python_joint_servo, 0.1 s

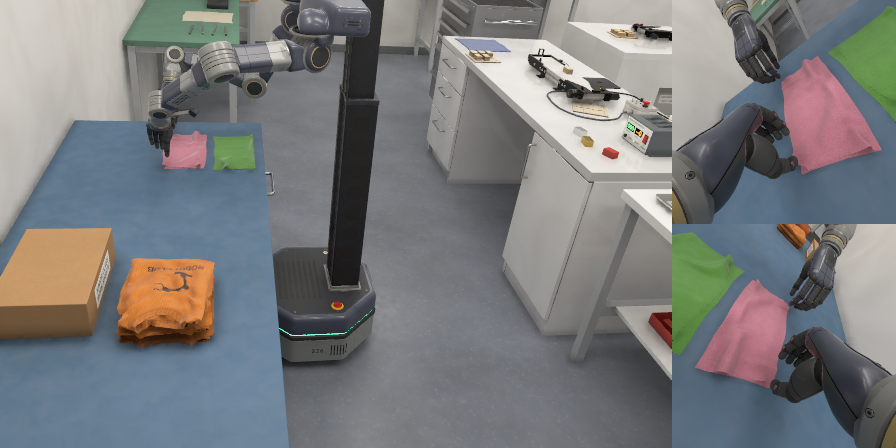R joints 18 35 -18 69 50 -94 -76, 526 -142 859, 2 5 -100, 16 99 5, 35, tips 15 22 124, 21 72 125, 4 72 125, -13 72 122, -28 74 109. L joints 28 89 -128 69 -23 34 97, 530 78 856, 1 -6 -100, -17 98 -6, 36, tips 15 -21 125, 21 -72 125, 4 -72 125, -13 -73 122, -28 -74 109. Torso joints 611. Base. Camera 296 1975 1727, -16 -84 -52, -99 14 7
right.servo_j([0.322, 0.614, -0.316, 1.210, 0.878, -1.644, -1.324])
right.gripper.move(0.035)
right.move_thumb(0.015, 0.022, 0.124)
right.move_index(0.021, 0.072, 0.125)
right.move_middle(0.004, 0.072, 0.125)
right.move_ring(-0.013, 0.072, 0.122)
right.move_little(-0.028, 0.074, 0.109)
left.servo_j([0.481, 1.552, -2.242, 1.201, -0.397, 0.592, 1.690])
left.gripper.move(0.036)
left.move_thumb(0.015, -0.021, 0.125)
left.move_index(0.021, -0.072, 0.125)
left.move_middle(0.004, -0.072, 0.125)
left.move_ring(-0.013, -0.073, 0.122)
left.move_little(-0.028, -0.074, 0.109)
torso.move(0.611)
base.move(0.000, 0.000, 0.000)

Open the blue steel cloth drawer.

right.servo_j([0.342, 0.579, -0.295, 1.342, 0.859, -1.679, -1.197])
right.gripper.move(0.036)
right.move_thumb(0.015, 0.021, 0.124)
right.move_ring(-0.013, 0.073, 0.122)
left.servo_j([0.529, 1.651, -2.267, 1.343, -0.375, 0.488, 1.793])
left.move_thumb(0.014, -0.021, 0.124)
left.move_index(0.021, -0.071, 0.125)
left.move_middle(0.004, -0.071, 0.125)
left.move_little(-0.028, -0.075, 0.109)
